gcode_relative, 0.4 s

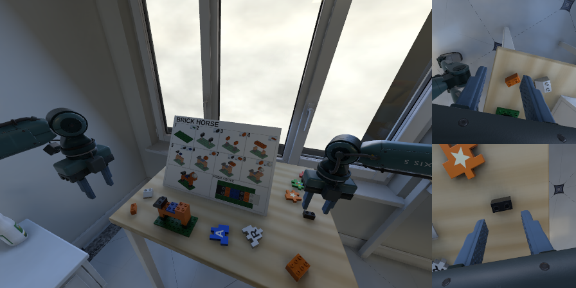R 435 -291 63, 0 0 -100, -25 -97 0, 46. L 426 369 123, -1 0 -100, 96 -29 -1, 46. Base. Camera 120 4 448, 88 4 -48, 4 -100 0

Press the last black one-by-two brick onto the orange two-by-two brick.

T1 G91 G1 X-0.2 Y0.3 Z-1.5 A-0.2 B0.0 C-0.4 S45.7
